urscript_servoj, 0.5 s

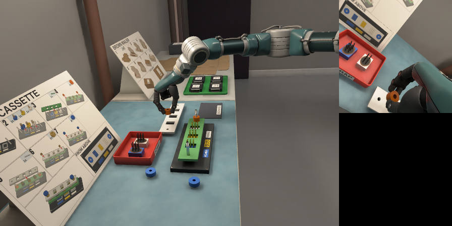R joints 81 48 -78 79 60 -64 39, 695 -258 946, 0 -1 -100, 100 -8 0, 14, tips 16 32 125, 24 60 125, 6 62 126, -10 41 58, -22 41 53. Torso joints 655. Base. Camera 542 588 1325, 16 -90 -42, -99 -13 -9
servoj([1.4177, 0.8344, -1.3610, 1.3774, 1.0547, -1.1230, 0.6772])
rq_move(217)
set_thumb([0.016, 0.032, 0.125])
set_index([0.024, 0.060, 0.125])
set_middle([0.006, 0.062, 0.126])
set_ring([-0.010, 0.041, 0.058])
set_little([-0.022, 0.041, 0.053])
set_torso([0.655])
set_base([0.000, 0.000, 0.0000])

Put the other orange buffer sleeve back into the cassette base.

servoj([1.4276, 0.7460, -1.3535, 1.6299, 0.9420, -1.3220, 0.9711])
rq_move(255)
set_thumb([0.016, 0.045, 0.121])
set_index([0.023, 0.056, 0.124])
set_middle([0.006, 0.053, 0.122])
set_ring([-0.011, 0.043, 0.056])
set_little([-0.022, 0.042, 0.051])
set_base([0.000, 0.000, 0.0005])
